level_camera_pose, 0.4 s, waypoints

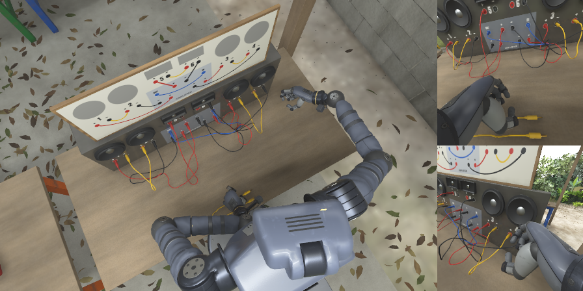R 300 1150 548, -58 80 -15, -62 -31 72, 12, tips 18 28 106, 17 66 108, 6 43 74, -10 40 66, -21 39 60. L 87 1262 145, 29 91 29, 76 -3 -65, 11, tips 17 -28 106, 18 -66 108, 6 -44 74, -10 -40 66, -21 -39 60. Base. Camera 1355, 0 96 29, 100 0 0
R575788387442580485438469572012t500500500i500500500m500500500r500500500l500500500 L522815286529591529576497435011t500500500i500500500m500500500r500500500l500500500 B500500500

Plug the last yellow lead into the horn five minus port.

Rt501499501l500501500 L535831278532591525551505414011t499500500l500500499
